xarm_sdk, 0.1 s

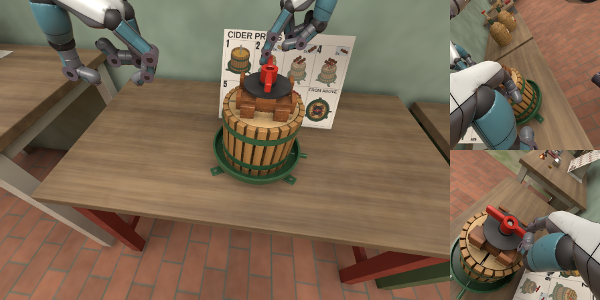R 690 -204 312, -3 -14 -99, 15 98 -14, 0, tips 44 95 117, 41 141 147, 7 50 80. L 550 146 335, 0 0 -100, 10 100 0, 30, tips 24 -23 134, 24 -93 136, 9 -55 93. Base. Camera 255 -4 505, 64 -4 -76, -7 -100 0
right.set_servo_cartesian([689.9, -203.8, 312.2, -172.1, -0.3, 171.2])
right.set_gripper_position(0)
right.move_thumb(44.3, 95.4, 117.0)
right.move_index(41.2, 141.5, 147.4)
right.move_middle(7.2, 49.6, 79.9)
left.set_servo_cartesian([549.7, 146.4, 334.6, 179.9, 0.0, 174.5])
left.set_gripper_position(216)
left.move_thumb(24.2, -23.3, 133.9)
left.move_index(24.3, -93.1, 135.7)
left.move_middle(8.6, -54.7, 92.9)
base.move(0.0, 0.0, 0.0)

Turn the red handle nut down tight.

right.set_servo_cartesian([689.2, -213.5, 311.8, -172.1, -0.4, 171.0])
right.move_thumb(44.3, 95.3, 116.9)
right.move_index(38.2, 129.6, 151.4)
right.move_middle(7.1, 49.8, 80.4)
left.set_servo_cartesian([549.9, 145.5, 334.4, 179.8, 0.0, 174.5])
left.set_gripper_position(213)
left.move_thumb(24.2, -23.2, 133.9)
left.move_index(24.3, -93.2, 135.7)
left.move_middle(8.6, -54.7, 93.1)
base.move(-0.1, 0.0, 0.0)
